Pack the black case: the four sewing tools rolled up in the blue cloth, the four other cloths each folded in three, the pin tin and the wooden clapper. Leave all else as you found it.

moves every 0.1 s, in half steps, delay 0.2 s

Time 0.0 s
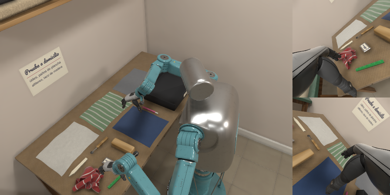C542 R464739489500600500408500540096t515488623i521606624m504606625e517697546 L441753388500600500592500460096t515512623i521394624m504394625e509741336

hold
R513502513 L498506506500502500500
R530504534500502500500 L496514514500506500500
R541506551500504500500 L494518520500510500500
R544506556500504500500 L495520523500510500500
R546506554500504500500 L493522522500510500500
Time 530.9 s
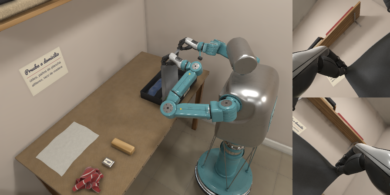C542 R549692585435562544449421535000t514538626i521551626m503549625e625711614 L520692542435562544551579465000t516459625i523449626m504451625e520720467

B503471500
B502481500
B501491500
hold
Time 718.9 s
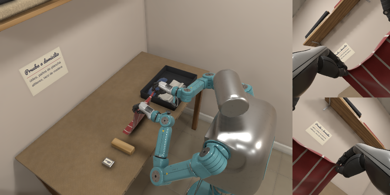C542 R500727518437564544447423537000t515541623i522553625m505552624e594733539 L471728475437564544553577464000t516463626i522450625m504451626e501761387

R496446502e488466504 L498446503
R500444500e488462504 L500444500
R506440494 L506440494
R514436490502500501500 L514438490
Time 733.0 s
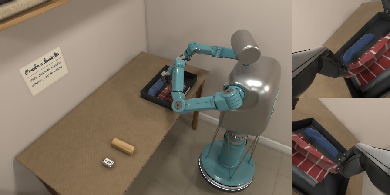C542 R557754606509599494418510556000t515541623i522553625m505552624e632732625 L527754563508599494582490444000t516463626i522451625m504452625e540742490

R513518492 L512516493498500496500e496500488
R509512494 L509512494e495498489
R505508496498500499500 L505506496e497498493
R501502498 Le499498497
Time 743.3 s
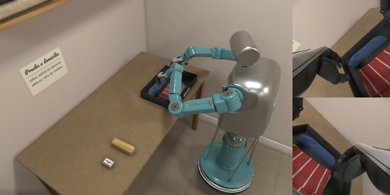C542 R546755606494600504418493557029t515525624i521569625m504569626e632733622 L516755563495600504582507443030t515476625i521431626m504431626e533737481

B501543500
L500500500 B501548500
B501553500
B501557501
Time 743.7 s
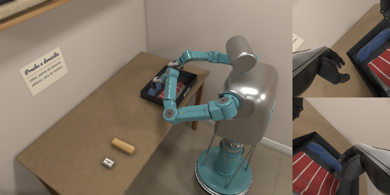C542 R536755592494600504418493557029t515525624i521569625m504569626e622733609 L506755549495600504582507443030t515476625i521431626m504431626e524737468

B502561500
B502564500
B502567500
B501569500
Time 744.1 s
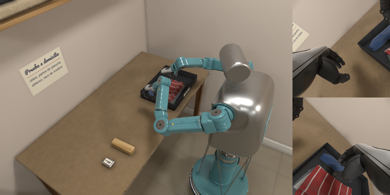C542 R520755571494600504418493557029t515525624i521569625m504569626e607733589 L491755528495600504582507443030t515476625i521431626m504431626e509737448

B501571500
B502572500
B502572501
B502572501
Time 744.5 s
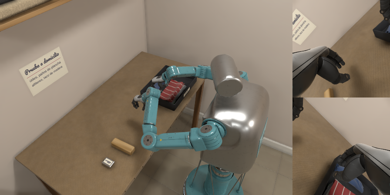C542 R503755546494600504418493557029t515525624i521569625m504569626e590733565 L473755504495600504582507443030t515476625i521431626m504431626e491737423

B502571500
B502570500
B502568500
B502566500
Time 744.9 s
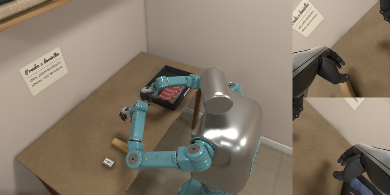C542 R484755520495600504418493557029t515525624i521569625m504569626e571733539 L454755478495600504582507443030t515476625i521431626m504431626e473737398

B501563500
B501559500
B501555500
L502500501499500502500 B502551500
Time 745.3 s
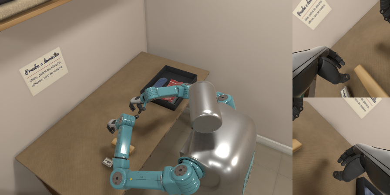C542 R467755497495600504418493557029t515525624i521569625m504569626e554733516 L437755455495600504582507443030t515476625i521431626m504431626e456737374

B502546500
B501540500
B500535500
B500529500
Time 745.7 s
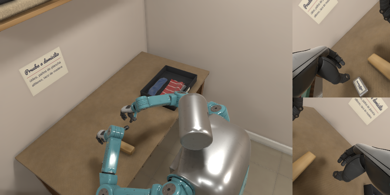C542 R454755480495600504418493557029t515525624i521569625m504569626e540733498 L424755437494600504582507443030t515476625i521431626m504431626e442737356

B501523500
L499500502 B501516500
B500510500
hold
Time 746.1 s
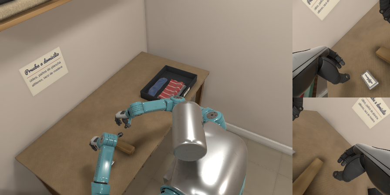C542 R447755470495600504418493557029t515525624i521569625m504569626e533733487 L418755427494600504582507443030t515476625i521431626m504431626e435737345

hold
hold
hold
hold
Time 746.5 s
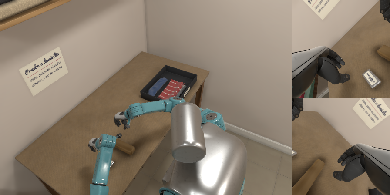C542 R446755469494600504418493557029t515525624i521569625m504569626e531733485 L417755426494600504582507443030t515476625i521431626m504431626e433737343

R500502500500494500500t500498500i500502500m500502500 L502504501500508500500t500502500i500498500m500498500
R502504501500486500500t500497500i500503500m500503500 L503508502500516500500
R503506499500482500500 L503512502500522500500t500503500i500497500m500497500
R501508498498480499500t500498500i500502500m500502500 L503512502500526500500t500501500
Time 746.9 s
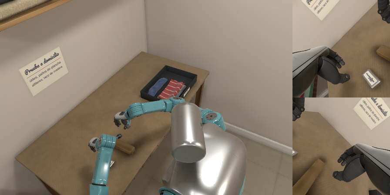C542 R446755469494600504416493554031t515524624i521570625m504570626e532733485 L417756427494600504580507440032t515477625i521430626m504430626e433737343

R501508498498478499500t500498500i500502500 L503512502498528499500t500504500i500496500m500496500
R503510499500476500500t500497500i500502500m500502500 L503514502499530497500t500502500i500499500m500499500
R503510499500474500500i500502500m500502500 L505516503499532497500t500504500i500496500m500496500
R501510498498472499500t500498500i500502500m500502500 L505516503500532500500t500502500i500499500m500499500
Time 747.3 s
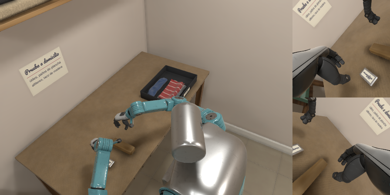C542 R447757469494600502409494541037t515521624i521573625m504573626e535734486 L418758427495600504567506426039t515480625i521426626m504426626e433738339

R501510498498470499500t500498500i500502500m500502500 L505516503500534500500t500504500i500496500m500496500
R503512499499468497500t500498500i500502500m500502500 L505518503498536499500t500502500i500499500m500499500
R503512499501466498500t500498500i500502500m500502500 L504518505498538499500t500505500i500495500m500496500
R503514499500466500500t500498500i500502500m500502500 L504520505498538499500t500501500i500498500m500499500
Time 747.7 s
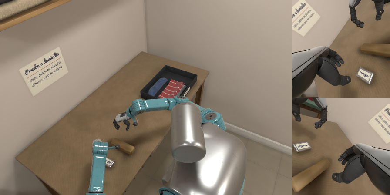C542 R447759468495600501402495520042t515519624i521575625m504575626e538734488 L419762428497600505547506412045t515483625i521423626m504423626e432739336

R501514498498466499500t501497500i500502500m500502500 L505520503498538499500t500505500i500495500m500495500
R501512498498466499500i500502500m500502500 L507520504500538500500t500502500i500499500m500498500
R502512497499466497500t500497500i500502500m500502500 L505520503500538500500t500505500i500496500m500495500
R504514498501464498500t500498500i500502500m500502500 L507522504498538499500t500502500i500498500m500498500
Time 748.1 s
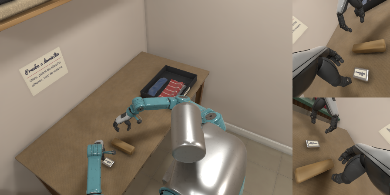C542 R448762468496600500400496495047t515516624i521578625m504578626e541734489 L420766429498600504521504402053t515487625i522419626m504419626e432739334

R503514499501464498500t500498500i500502500m500502500 L506522506498536499500t500505500i500495500m500495500
R503514499498466499500t500498500i500502500m500502500 L504522505498534499500t500502500i500497500m500498500
R502512497498466499500t500498500i500502500m500502500 L504522505500534500500t500505500i500496500m500496500
R502512497501466498500t500498500i500502500m500502500 L504522505499532502500
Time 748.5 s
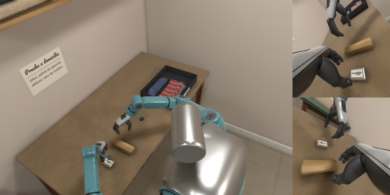C542 R448765468497600499405497470052t515514624i521580625m504580626e541734489 L421770430500600503494503400061t515491625i522415626m504415626e433739336

R502512497501466498500t500497500i500503500m500502500 L505522503497530501500t501504500i500496500m500496500
R503512499501468498500t500498500m500502500 L504522505497528501500
R503512499501468498500t500497500i500502500m500503500 L502524504499528502500
R501510498501470498500i500502500 L502526504499528502500
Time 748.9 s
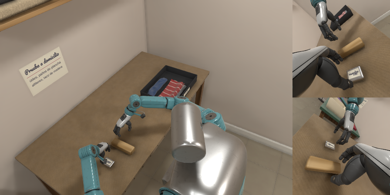C542 R449768467499600499415498447057t515511624i522583625m504583626e538735488 L422775430500600502471502404069t515495625i522411626m504411626e434740340

R502510497500472500500t500497500i500502500m500502500 L502528504498526499500
R502510497500474500500i500502500m500502500 L504528505498524499500
R503510499501476498500t500498500i500502500m500502500 L502528504497518501500
R501508498501478498500t500498500i500502500m500502500e484490494 L501526503499512502500
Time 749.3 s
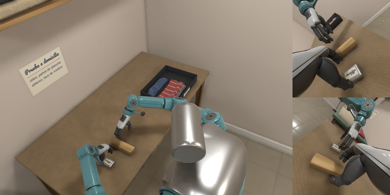C542 R449770466499600499428499430062t515508624i522585625m504585626e535735486 L423781431501600501452501412071t515496625i522410626m504410626e435740345

R501506498501482498500t500498500i500503500m500503500 L502524501499506502500
R501506498500484500500t500498500 L500524500
R501506498500486500500t500497500i499502500m501502500 L500524500
R500504500500488500500i499502500m501502500 L500524500500500500500
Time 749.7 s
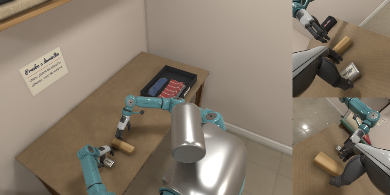C542 R450772466500600500440500420067t515506624i522588625m504588626e532733485 L423786432500600500446500416071t515496625i522410626m504410626e437740349

R500502500t500497500i500502500m500502500 L500522500
R500502500501496498500 L500520500
L500518500
R500500500 L500516500
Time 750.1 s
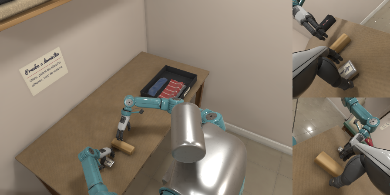C542 R450772466500600500446500416073t515503624i521590625m504591626e530733484 L423791432500600500446500416071t515496625i522410626m504410626e438742350

L500514500
L500510500
hold
hold
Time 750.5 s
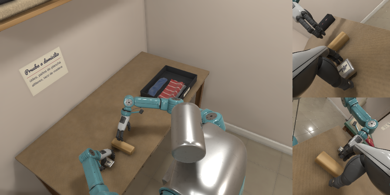C542 R450772466501600500446500416074t515502624i521591625m504591626e529733483 L423794432500600500446500416071t515496625i522410626m504410626e439743350

L500500500
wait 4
L502500501
hold
hold
hold
Li499499500
Lt500497500i499502500m500502500
Lt500499500i500501500
Lt500499500m500501500
Lt500492500i500504500m500503499
Lt500501500i500499500m500501500
Lt500495500i500503500m500503500
Lt499503499i500500499m500499500
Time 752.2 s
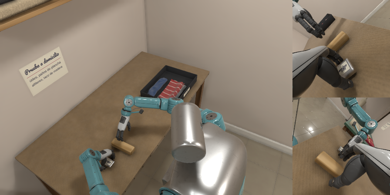C542 R450772466501600500446500416074t515502624i521591625m504591626e529733483 L423795432500600500446500416066t516493625i521412626m504412625e439744350

Lt500499500i500503500m500502500
Lt500499500i500501500m500502500
Lt500493500i500504500m500504500
Lt500496500i500504500m500504500
Lt500496500m500502500
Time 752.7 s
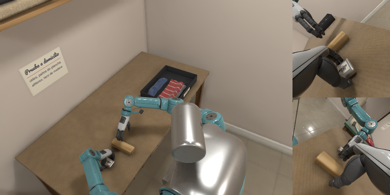C542 R450772466501600500446500416074t515502624i521591625m504591626e529733483 L423795432500600500446500416061t515491625i521415626m504415625e439744350

Lt500501500i500502500m500501500
Lt500499500m500501500
Lt500494500i500504500m500503500
Lt500499500i500501500m500501500
Lt500494499i500505499m500503499
Lt500489498i500508499m500505499
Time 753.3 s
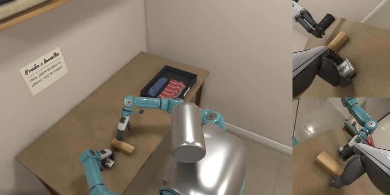C542 R450772466501600500446500416074t515502624i521591625m504591626e529733483 L423795432500600500446500416051t515486625i521420625m504419625e439744350

Lt501485498i500511499m500506499
Lt501486498
Lt501485497i500511498m500506499
hold
hold
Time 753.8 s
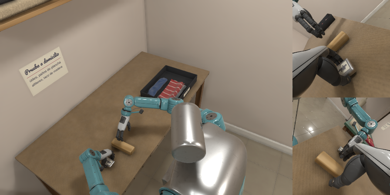C542 R450772466501600500446500416074t515502624i521591625m504591626e529733483 L423795432500600500446500416045t515483624i521423625m504422625e439744350

Lt501484497i499510499
hold
hold
hold
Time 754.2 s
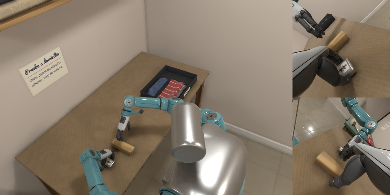C542 R450772466501600500446500416074t515502624i521591625m504591626e529733483 L423795432500600500446500416045t515483624i521423625m504422625e439744350

L500494500
R500502500 L500486500
L500478500
R500504500 L500476500e491486496
R498506496 L500474500
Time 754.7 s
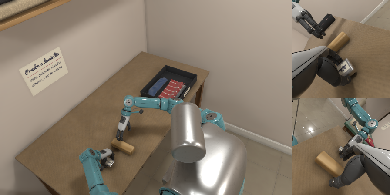C542 R450773466501600500446500416074t515502624i521591625m504591626e529733483 L423794432500600500446500416045t515483624i521423625m504422625e439743350

R496508492 L498474499
R493510488 L499470497
R490514486 L498468496
R486516481 L497464491
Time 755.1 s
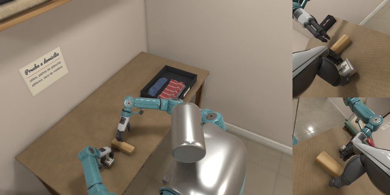C542 R449774465501600500446500416074t515502624i521591625m504591626e529734483 L423788432500600500446500416045t515483624i521423625m504422625e437741349

R486518478 L497462486
R487520480 L495460482
R489520483 L493458481
R490520486 L494458479
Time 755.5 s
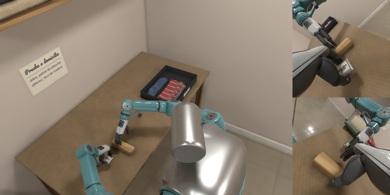C542 R447777462501600500446500416074t515502624i521591625m504591626e527735481 L423781430500600500446500416045t515483624i521423625m504422625e435739347

R492520490 L494458479
R498520496 L494462479
R501520498 L494464479
R500522500 L495468482
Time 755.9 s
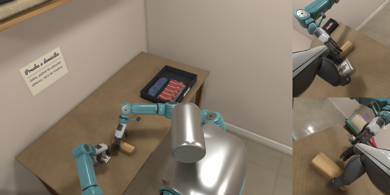C542 R445781459501600500446500416074t515502624i521591625m504591626e525737478 L421772426500600500446500416045t515483624i521423625m504422625e433736343

R498522499 L496474485
R500524500 L496482488
R502522501 L497488493
R502520501
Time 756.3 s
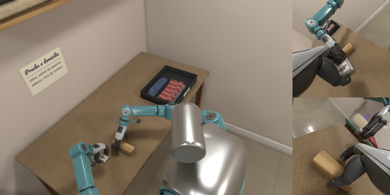C542 R445786458501600500446500416074t515502624i521591625m504591626e525739477 L420765422500600500446500416045t515483624i521423625m504422625e431733340

R500518500
R500516500
R500512500
R500506500
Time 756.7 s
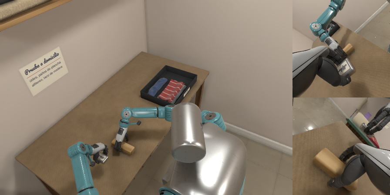C542 R445790459501600500446500416074t515502624i521591625m504591626e525741476 L420764421500600500446500416045t515483624i521423625m504422625e431733340

hold
hold
Rt500503500i500498500m500499500
R500500500t501512500i500492500m500496499
Rt500503500i500498500m500499500
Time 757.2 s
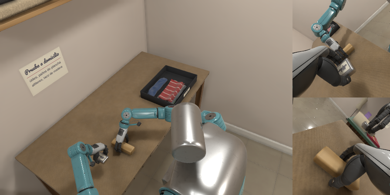C542 R445792459501600500446500416073t515502624i521591625m504591626e525741476 L420764421500600500446500416045t515483624i521423625m504422625e431733340

Rt501513500i500492500m500494500
Rt500499500i500499500m500498500
Rt500502500i500498500
Rt500509499i500493500m500496500
